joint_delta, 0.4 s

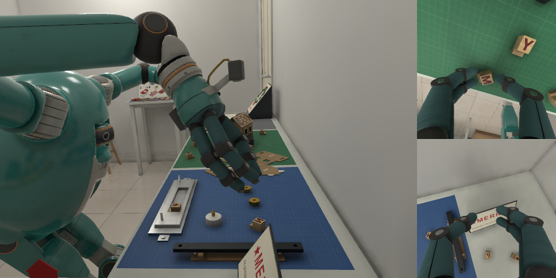R joints 94 120 -62 110 -100 69 -43, 497 -564 226, 49 -37 -79, -45 -89 13, 33, tips 0 -26 145, 12 25 147, -12 25 147. L joints 94 93 -74 117 -87 78 -37, 447 341 32, 0 3 -100, 11 -99 -3, 32, tips 0 25 146, 12 -24 147, -12 -24 146. Torso joints 386. Base. Camera 424 -937 379, 6 96 -26, 99 -8 -6

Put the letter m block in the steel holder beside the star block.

R500500500500500500500501t500500500i500500499m500500499 L492497498499493492501497t500498500i500503500m500502500
